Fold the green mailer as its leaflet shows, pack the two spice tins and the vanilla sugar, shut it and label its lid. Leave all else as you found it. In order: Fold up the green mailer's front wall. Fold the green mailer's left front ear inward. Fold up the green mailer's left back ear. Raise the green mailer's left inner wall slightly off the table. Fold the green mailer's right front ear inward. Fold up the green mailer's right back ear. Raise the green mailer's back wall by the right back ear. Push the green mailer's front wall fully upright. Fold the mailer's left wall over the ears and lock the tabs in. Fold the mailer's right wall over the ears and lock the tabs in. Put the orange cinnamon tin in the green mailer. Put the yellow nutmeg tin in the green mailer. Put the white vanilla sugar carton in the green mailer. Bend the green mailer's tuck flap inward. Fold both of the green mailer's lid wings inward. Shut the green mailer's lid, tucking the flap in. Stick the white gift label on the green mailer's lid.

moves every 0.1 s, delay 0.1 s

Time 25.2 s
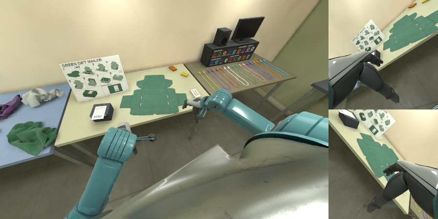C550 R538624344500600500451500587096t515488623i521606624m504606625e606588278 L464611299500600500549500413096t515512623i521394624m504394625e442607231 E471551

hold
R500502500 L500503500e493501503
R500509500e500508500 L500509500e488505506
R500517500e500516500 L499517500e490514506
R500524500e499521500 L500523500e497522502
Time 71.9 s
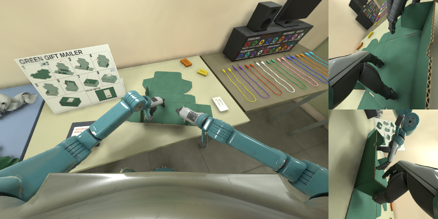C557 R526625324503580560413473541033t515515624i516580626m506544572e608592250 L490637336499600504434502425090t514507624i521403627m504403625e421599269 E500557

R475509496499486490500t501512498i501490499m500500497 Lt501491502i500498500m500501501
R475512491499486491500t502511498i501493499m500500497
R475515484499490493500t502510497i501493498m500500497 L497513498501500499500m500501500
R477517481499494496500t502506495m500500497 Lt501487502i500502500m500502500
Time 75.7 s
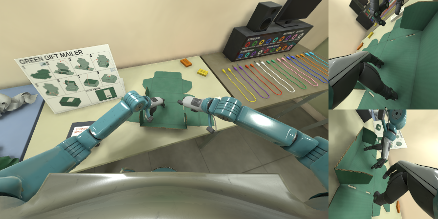C557 R531618332500591541413480544032t516514617i516578615m506543573e613581263 L490637336499600504434503425090t514507624i521401626m504404626e421599269 E500557

R526503537483502506500t499497498i499502499m500501500 Li500502500
R525509539486503505500t500499497i500500498 Li500501500
R522520540492505503500t499498495i500499493m500500501 Lt501490502i500499500
R518529541498506501500t501501496 Lt501491502m500500501
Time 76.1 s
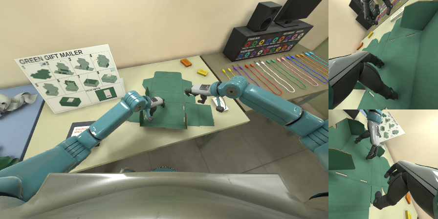C557 R542620347494598520416484552031t516515611i515578610m506544574e614573272 L490637336499600504434502425089t514507624i521403627m504404625e421599269 E500557

R515535540501507500500t500501497i500500498 Lt501492501i500498500
R514537538502507500500
R508536526502505500500 Lt501490502i500501500
R502532513 Lt501489502
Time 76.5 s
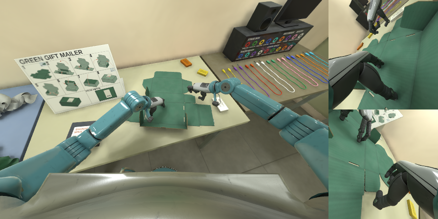C557 R549633362495598522421483559030t516516607i516578608m506544574e606576278 L490637336499600504434503425090t514508624i521401626m504404626e421599269 E500557

R496524504
R493515501
R490507501 Lt501488502i500498500m500501500
R489507500
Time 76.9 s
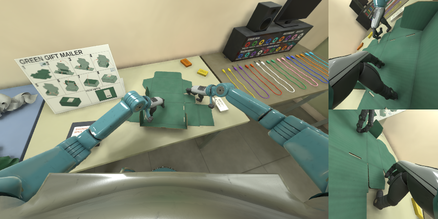C557 R547640365495597523422482560029t515517607i516578608m506544574e600580279 L490637336499600504434503425088t514507624i521405627m504404626e421599269 E500557

R491507500
R494506500500500500500t502499500
R494504500500500499500 Lt501490502i500499500m500501500
R494500500500500497500t504500500 Lt501491502i500498500
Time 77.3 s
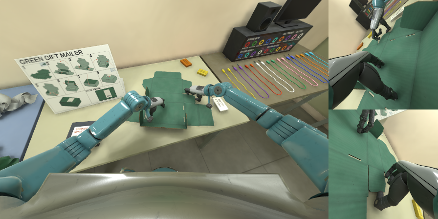C557 R546640365497597523422483560030t514516607i516578608m506544574e599580280 L490637336499600504434503425089t514507624i521404627m504404625e421599269 E500557

R494497499499500495500 Lm501500500
R493493500499500493500 Lt501490502
R492491499499500492500t505501500 Lt501489502i500499500
R491490500500500492500 Lt501488502
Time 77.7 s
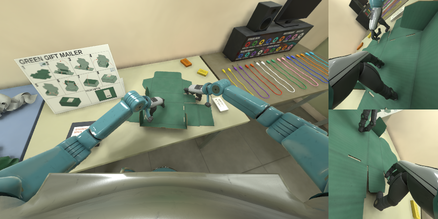C557 R545639365506597522420491560031t514515607i516578608m506544574e598579281 L490637336499600504434502425089t514508624i521404627m504404625e421599269 E500557

R490490500500500491500t505502499 Lm500501500
R488490500499500490500t505502499
R486491500499500489500t506502498
R486491500499501490500
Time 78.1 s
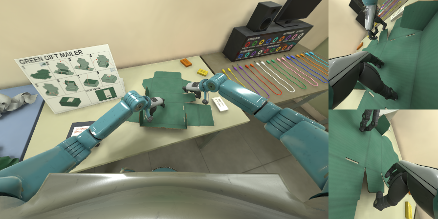C557 R544634365519596521420503559031t514515608i516578608m506544574e597577284 L490637336499600504434502425089t514507624i521403627m504404625e421599269 E500557

R495490498499501499500t506503498
R507487496499500510500 Lt501489502m500500501
R512482493499499516500
R509475492498497518500t501500499
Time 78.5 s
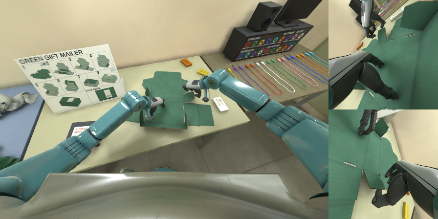C557 R544629364516597520419501559028t520518606i516578608m506544574e598575285 L490637336499600504434502425089t514507624i521403627m504404625e421599269 E500557

R503482493498497513500t497498500
R501493498499499506500t496498501
hold
R500501501t498499500
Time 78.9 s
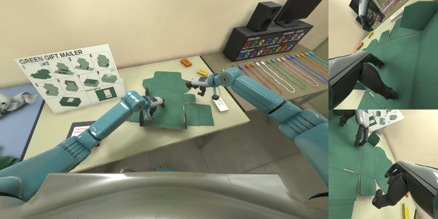C557 R545623361501598519418489557029t517516607i516578608m506544574e605574281 L490637336499600504434503425089t514507624i521403627m504404625e421599269 E500557

hold
R500501501t499500500i500501501
Rt501497506i500505508m500500507
Rt501489514i501515516m499506527
Rt499480516i504523515m498531546
Rt495476509m499554540
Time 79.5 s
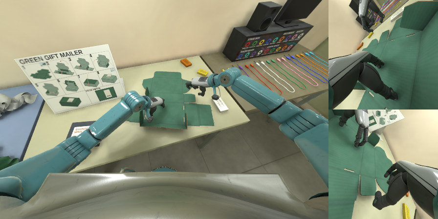C557 R545623361501598519419490557037t517512614i516585617m505543585e605574281 L490637336499600504434503425089t514507624i521403627m504404625e421599269 E500557

Rt500484503i504509501m501549522
Rt500493499i502503499m499529504
Rt501497499m499516500
hold
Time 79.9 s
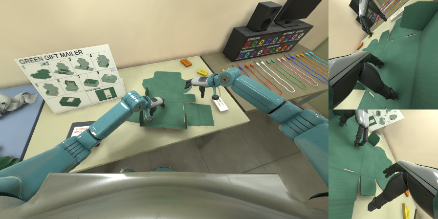C557 R545623361501598519419490557096t515490624i521604625m505597626e605574281 L490637336499600504434503425089t514507624i521403627m504404625e421599269 E500557

hold
hold
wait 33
R500502502t500503501i500497501m500497500
R500507505501499502500t500502501i500498501m500498500
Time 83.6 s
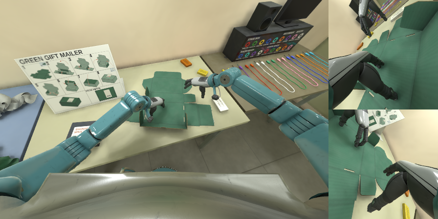C557 R545623361501598519419490557096t515488623i521606624m504606625e605574281 L490637336499600504434503425089t514507624i521403627m504404625e421599269 E500557

R500511508502498504500t500504501i500496501m500498500
R500514510503497504500m500497500
R499514510503497504500t500505501i500496501
R499516509503497504500i500497500m500495500
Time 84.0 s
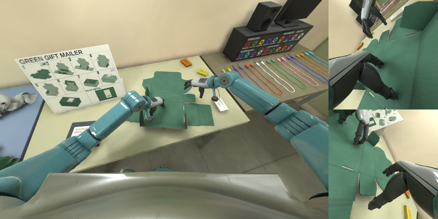C557 R545627364495597522417484554095t515492624i521601625m504602625e603575281 L490637336499600504434503425089t514507624i521403627m504404625e421599269 E500557

R498517507503498503500t500505501m500499500
R495518504t500502500m500498500
R491516502t500504500i500496500m500495500e492504503
R487508501i500495500
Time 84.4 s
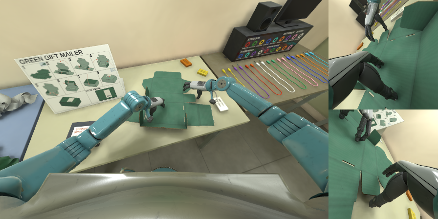C557 R543634366491596525417479552087t515497625i521598625m504599625e599579281 L490637336499600504434503425089t514507624i521403627m504404625e421599269 E500557

R485499500t500504500i500495500m500495500
R484492500t501502500i500496500m500495500
R483486500t502501501i500496500m500495500
R481482500t504503501i500496500m500495500
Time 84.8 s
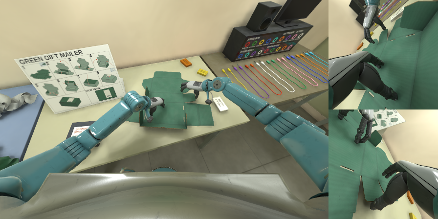C557 R538632366492596525417480552084t511493623i521591625m504592625e597579282 L490637336499600504434503425089t514507624i521403627m504404625e421599269 E500557

R480481500t504506502i501500500m499500500
R476484500t505513502i500498500m500499500
R474490500t504515502i500496500m500499500
R472497501t504517502i500492501m500497500
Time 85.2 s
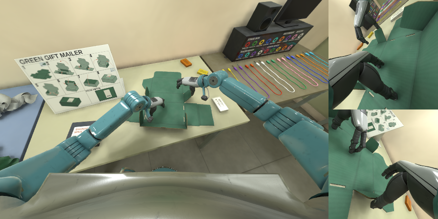C557 R530625366492597525417480551075t513499624i521589625m504590625e596577285 L490637336499600504434503425089t514507624i521403627m504404625e421599269 E500557

R472502502t502509501i500496501m500498500
R473508501t501508500i500497500m500498500
R476514501t501502500i500500499m501500500
R480521500t501497500i500503500m500502500
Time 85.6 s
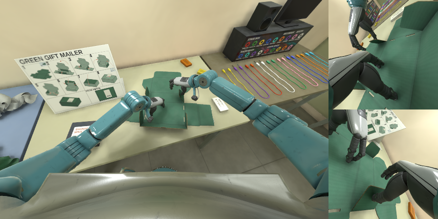C557 R519626366492597525417480552060t514510626i521583626m504587625e589578288 L490637336499600504434503425089t514507624i521403627m504404625e421599269 E500557

R484523500t501501499i500498499m500496499
R491517500t501503499i500496500m500495500
Rt501506499i500495499m500495499
Rt501509500i500494500m500494500
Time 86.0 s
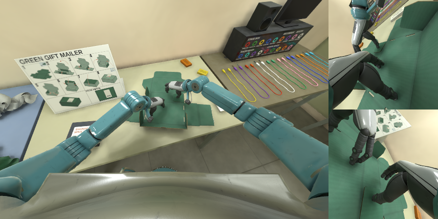C557 R514633366492597525417479552058t514509625i521581625m504584625e583582288 L490637336499600504434503425089t514507624i521403627m504404625e421599269 E500557

Rt501509500i500494500m500494500
Rt502512499i500493499m500494500
Rt502513498i500492499m500494499
Rt502513498i500492499m500493499
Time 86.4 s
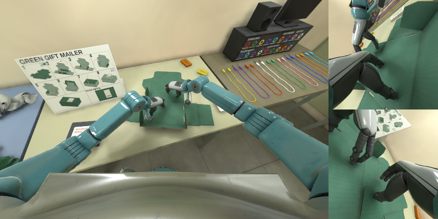C557 R514633366492597525417480552042t515518624i521573625m504577625e583582288 L490637336499600504434503425089t514507624i521403627m504404625e421599269 E500557

Rt501512498i500492499m500493499
Rt500495501i500505501m500500501
R500500502499499500500t499490502
R503497502496498494500t499488502
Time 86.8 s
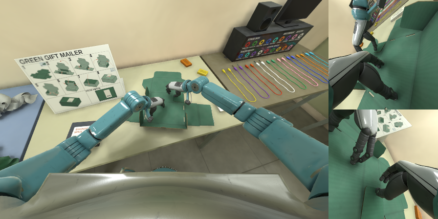C557 R513633366491597525417479552030t515526623i521569625m504572624e583582288 L490637336499600504434503425089t514507624i521403627m504404625e421599269 E500557

R506494501493497488500t500492501
R508491501492495485500
R509491500492494485500t501500500
R512492499493492486500t501508499i500498500m500499500
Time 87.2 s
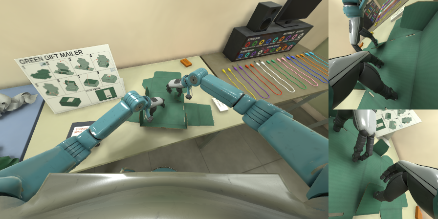C557 R517630365506599516412498548042t515516625i521574625m504574625e581577292 L490637336499600504434503425089t514507624i521403627m504404625e421599269 E500557

R514493498495490488500t501511499i500496500m500498500
R517494496498487492500t500511499i500495500
R520495495499484496500t500508499i500495499m500498500
R521498492500483502500t500508499i500495499m500496500
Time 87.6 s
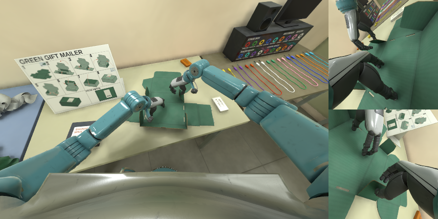C557 R523627363519597513407514533029t515527624i521569625m504572625e581571296 L490637336499600504434503425089t514507624i521403627m504404625e421599269 E500557

R520500491500484507500i500496499m500496499
R519502489500485510500t500497501i500501501m500499500
R517501490500487511500t500496501
R511501494500492507500t500502500i500498500m500499500
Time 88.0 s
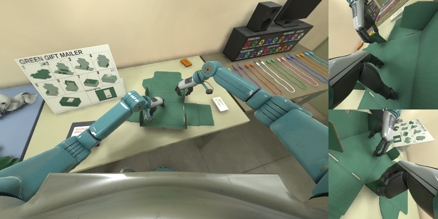C557 R531627359506598516401504511022t516530624i521567625m504569625e589572293 L490637336499600504434503425089t514507624i521403627m504404625e421599269 E500557

Rt500499500i500498500m500499500
Rt500501500m500500501
R499501501500500500500t500505499i500497499m500499500
R500501501t500502500i500496500m500496500
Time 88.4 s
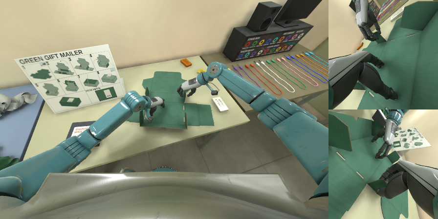C557 R533627358501599517400500506022t516530624i521565625m504568625e591573290 L490637336499600504434503425089t514507624i521403627m504404625e421599269 E500557

Rt499502501m500495500
Ri500498501m500496500
Rt500502500i500496500m500495500
Rt500504500i500495500m500495500
